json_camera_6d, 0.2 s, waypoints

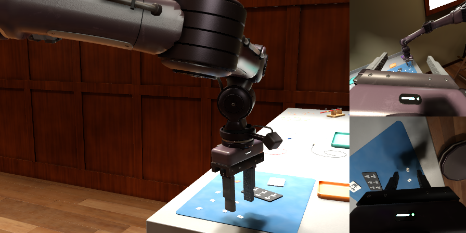R 133 171 789, 7 97 23, -74 20 -65, 50. L -251 -219 929, 78 18 -60, -59 49 -64, 110. Camera 340, 0 -99 -17
{"right": {"position": [0.133, 0.171, 0.789], "rotation": [0.672, 0.123, -0.730, -0.737, 0.201, -0.645], "gripper": 0.050}, "left": {"position": [-0.251, -0.219, 0.929], "rotation": [-0.183, -0.851, -0.492, -0.593, 0.495, -0.635], "gripper": 0.110}}

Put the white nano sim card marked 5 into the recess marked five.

{"right": {"position": [0.133, 0.179, 0.789], "rotation": [0.620, 0.130, -0.774, -0.785, 0.125, -0.607], "gripper": 0.022}, "left": {"position": [-0.252, -0.219, 0.928], "rotation": [-0.185, -0.850, -0.493, -0.592, 0.497, -0.634], "gripper": 0.110}}
